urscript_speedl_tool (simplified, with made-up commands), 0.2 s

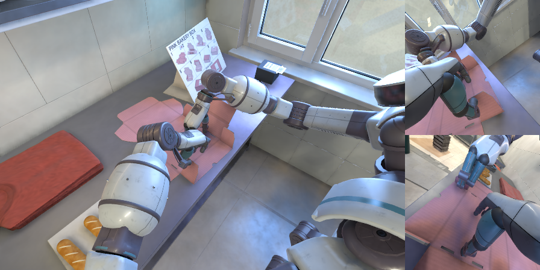R 0 717 649, -1 100 -1, -66 -1 -75, 69, tips 21 -5 153, 21 116 155, 9 54 85. L 2 676 511, 8 99 9, -66 11 -74, 31, tips 22 -24 137, 24 -95 139, 9 -54 93. Camera 738, 3 73 68, 100 -4 0

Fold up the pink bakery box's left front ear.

right: speedl(in_tool([0.000, -0.001, 0.000, 0.00, 0.00, 0.00]), a=5)
right: rq_move(139)
right: set_thumb([0.000, 0.004, 0.001])
right: set_index([0.004, -0.007, 0.002])
right: set_middle([0.000, 0.000, 0.000])
left: speedl(in_tool([0.001, -0.061, 0.081, 0.00, 0.00, 0.00]), a=5)
left: rq_move(185)
left: set_thumb([0.004, 0.008, 0.001])
left: set_index([0.000, 0.000, 0.000])
left: set_middle([0.000, 0.000, 0.000])
